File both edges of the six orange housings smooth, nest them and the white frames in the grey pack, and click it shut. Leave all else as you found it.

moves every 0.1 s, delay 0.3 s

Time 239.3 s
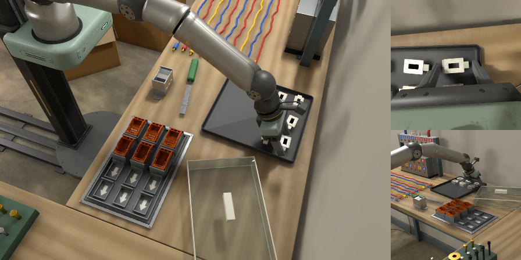C555 R568699379544588483465500406066e467615427

R500500500500500500500
hold
R500495500
R500487500
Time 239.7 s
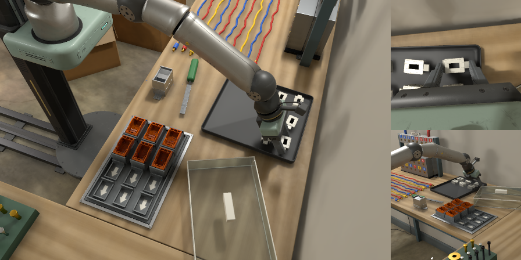C555 R568699379544588484465500406054e467615427

R494480503500497500500
R485478510500492501500
R473483518500485502500
R461494527501477502500
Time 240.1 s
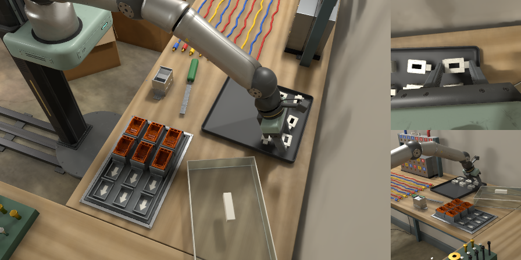C555 R567694379545588485467500406054e465610427

R451502533501472502500
R448503536501470501500
R451503535501472500500
R455503531501475499500
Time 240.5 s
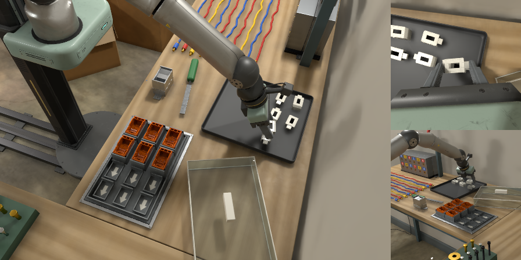C555 R554690388545589496492500400054e456596423

R465502525501479499500
R476502517501485499500
R486502509501492499500
R494501504501497500500
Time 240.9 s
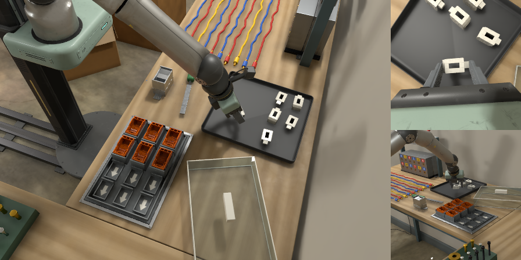C555 R533691402544589514532500405054e439585412

hold
R501500500
hold
R500504500
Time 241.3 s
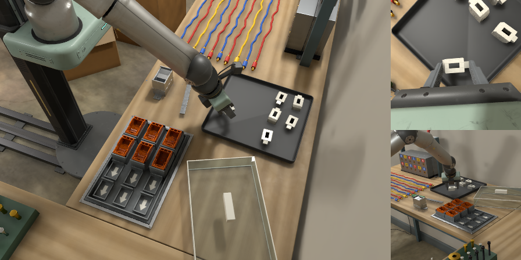C555 R527692406542588520542501409054e432584408

R500511500
R500516499500500499500
R500517499
R500513499
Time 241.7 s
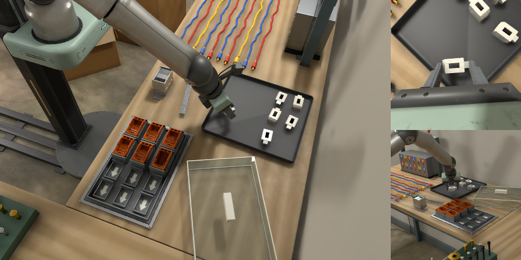C555 R527693406542588520542501409054e433585408

hold
hold
hold
R500500500499500500510
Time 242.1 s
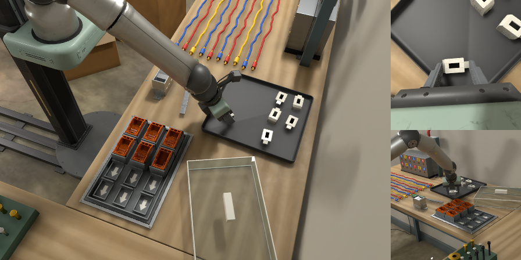C555 R528699405543588520542500409054e434589406

hold
R500500500500500500500
hold
R500496500
R500488500
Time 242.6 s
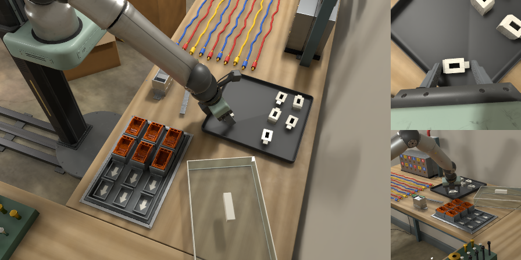C555 R528699405543588519542500409064e434589406

R500482500501504502500
R500481501503512506500
R500487501506520510476
R500496501508528513500
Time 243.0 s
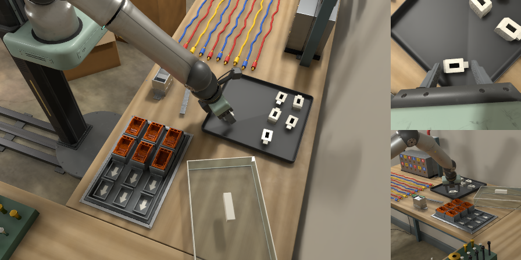C555 R527696405543588519541500409064e433587407

R500502500508533515500
R500503502506535516500e527496530
R500503501505537516500
R499503501504538515500
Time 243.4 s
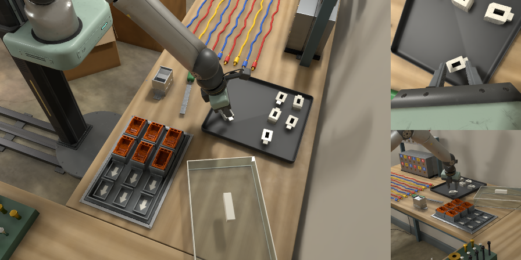C555 R527691405534593515506513401040e439580416

R499503501502537514500
R499503501500536513500
R500503501499534511500
R500502501499529509500
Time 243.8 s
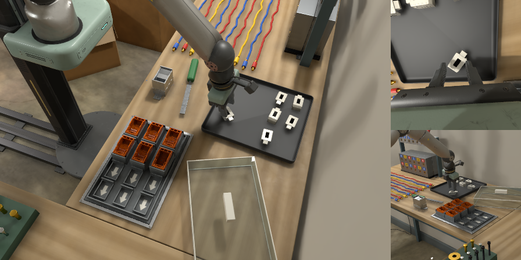C555 R527693406517598507449515415040e450579429

R499501500499522506500
R499501500499514504500
R499501501499508503500
hold
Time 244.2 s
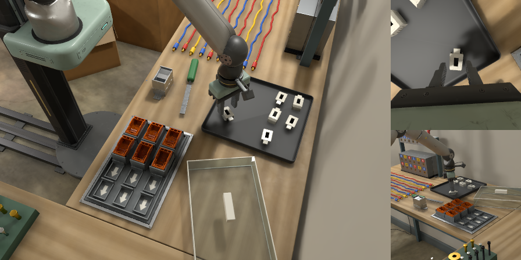C555 R527694406503600501414503449040e459583440

R500500500
hold
hold
R501505500
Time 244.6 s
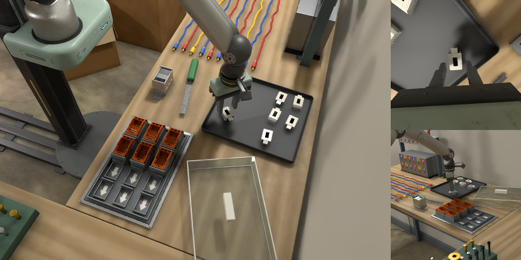C555 R527694407500600500409500458040e461584443

R501510500
R500512500
R500510500
hold
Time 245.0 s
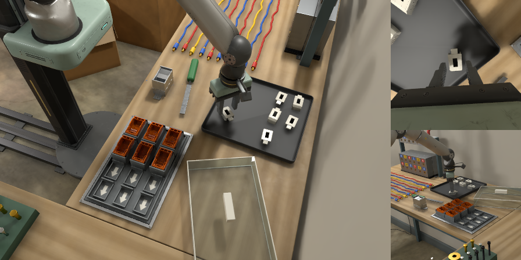C555 R527695407500600500409500458040e462585443

R500502500
hold
hold
R500500500501500500484
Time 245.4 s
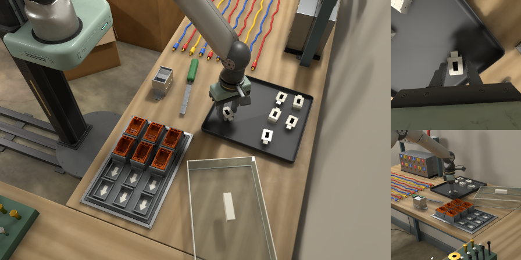C555 R527699407500600500409500458040e463587442

hold
hold
hold
R500495500
R500485500
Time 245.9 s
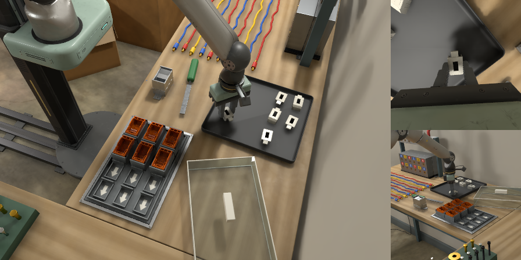C555 R527699406500600500409500458028e463587442

R495478495499502499500
R487475485499505499500
R475479472500510498500
R465486461500515497500
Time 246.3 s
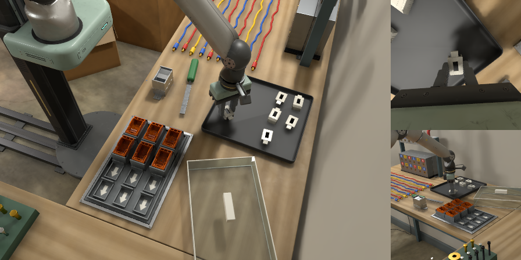C555 R527696406500600500409500458028e462585442

R459491454500517496500
R458494453500518496500
R457496452499518497500
R457498452499518497500
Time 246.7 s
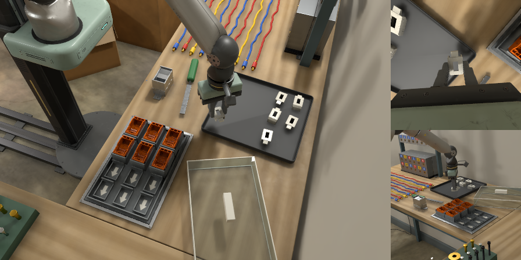C555 R517687395503600499404503472028e454577439

R457499452500518496500
R457500451501518495500
R459502454501517496500
R463504459500516496500
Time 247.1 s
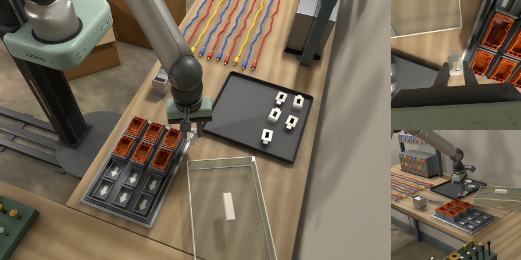C555 R498685374508600497400508499028e445573430

R471503467500513497500
R479502477500508498500
R489502487500505499500
R496501495
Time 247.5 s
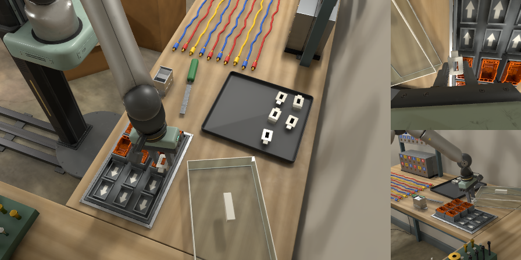C555 R480686353514599495404515526028e436574419

R499500499
hold
hold
R500509500501499500500
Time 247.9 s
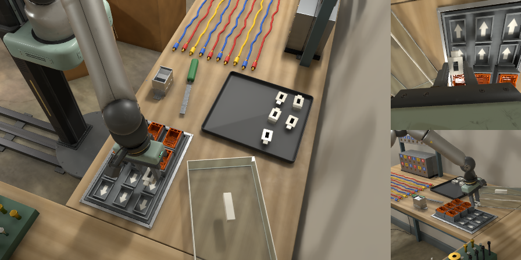C555 R474687346516599494407517534028e433576416

R499519499501498501500
R499523499
R499520500
R499513501
R499507500
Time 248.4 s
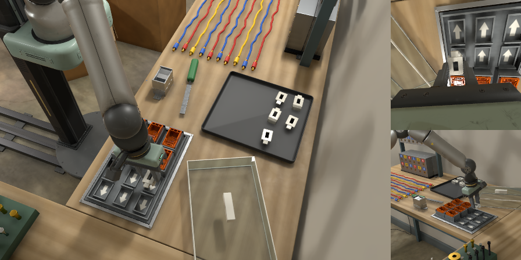C555 R474691346515599495407516533028e434578414

R498503501501500501500
R498502501501500502500
R499502501503500506500
R500502500504500511500
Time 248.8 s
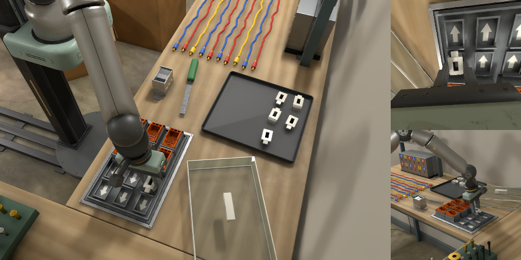C555 R474697346515599495407516532028e435581412

R501503500503500510500
R502503500502500506500
R500502499501500503500
R500501500
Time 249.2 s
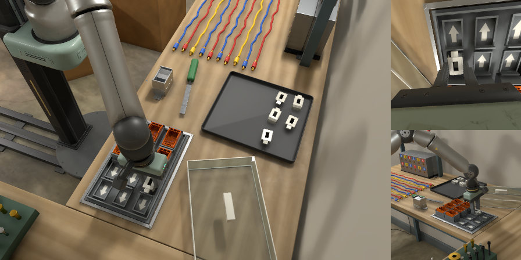C555 R473698346506600499406505533028e439585412

hold
hold
hold
R500500500500500500510
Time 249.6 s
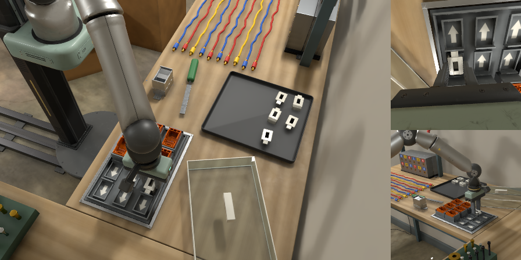C555 R473699346500600501406499533028e442588413

R500500500500500500508
hold
hold
R500498500
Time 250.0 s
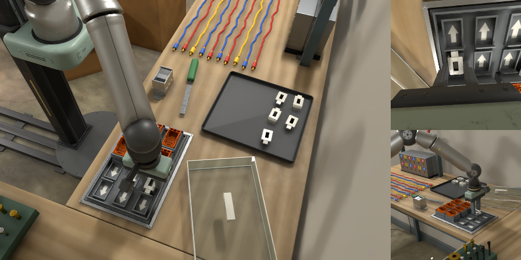C555 R473699346500600501406499533038e442588413

R500491500
R502482500
R508475503500497499500
R517473508499493498530
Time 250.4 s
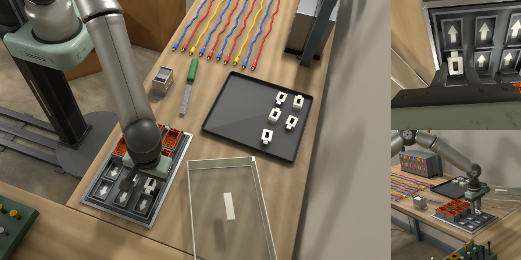C555 R474698346500600501406499533036e442588413

R532479516497488496500
R546488522496483495500
R553494526495479495500
R555495526494478495500
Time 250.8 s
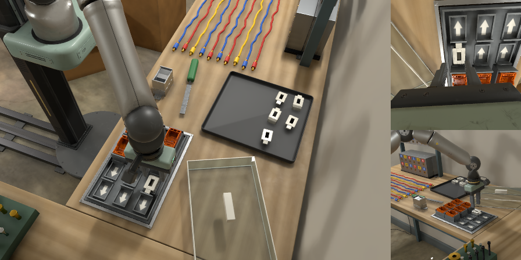C555 R477688348501600500404501528047e441582416

R556497527494478495500
R557499527493478495500
R557500527492479495500
R556501528492479495500
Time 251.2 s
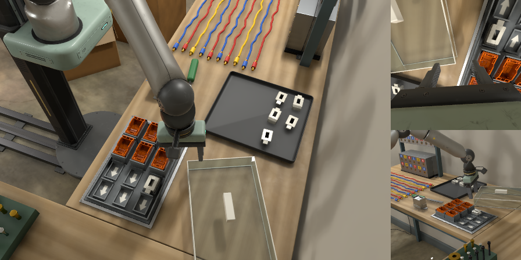C555 R499684359510599495400510498066e445580423

R556503527492479495500
R556504527491479496500
R556506527490479496500
R556508527490480497500
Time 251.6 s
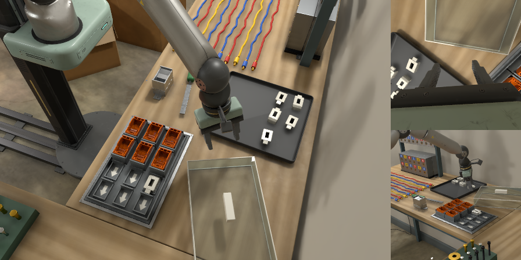C555 R527685373521597488409515460066e455584431

R556509526490480497500
R554510527489480497500
R549510524490483498500
R542510520491486498500
